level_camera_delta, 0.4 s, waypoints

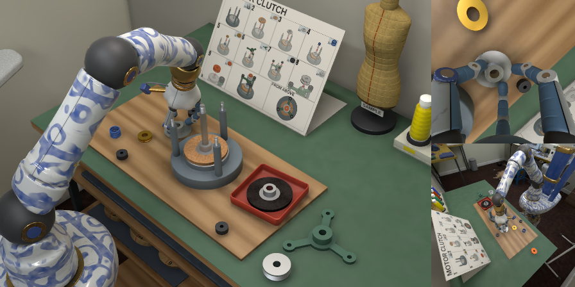R -152 1035 1286, -18 96 24, 50 -12 86, 41, tips 0 -38 147, 21 12 146, -20 12 146. Base. Camera 1872, -4 66 75, 100 5 0

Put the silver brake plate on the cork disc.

R501503500498499509491i494497500m506497500 B500500500
